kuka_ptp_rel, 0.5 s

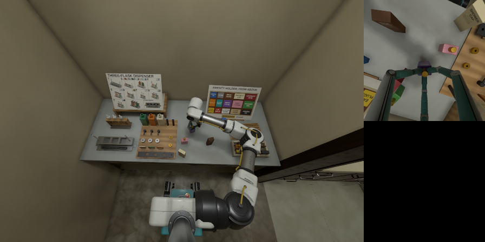R joints 75 31 -80 104 77 -95 -9, 567 -68 118, 0 0 -100, 16 99 0, 12, tips 0 -12 198, 12 7 199, -10 6 199. Torso joints 411. Base. Camera 55 -3 1100, 50 2 -87, 3 -100 0

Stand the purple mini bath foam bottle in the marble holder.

PTP_REL {A1 3.70, A2 16.11, A3 6.56, A4 13.07, A5 10.41, A6 -5.05, A7 0.89}
GRIP(12.4)
SET_thumb({thumb_x 0.0, thumb_y 3.1, thumb_z -2.0})
SET_index({index_x -4.0, index_y -2.0, index_z -3.0})
SET_middle({middle_x 4.2, middle_y -2.8, middle_z -2.1})
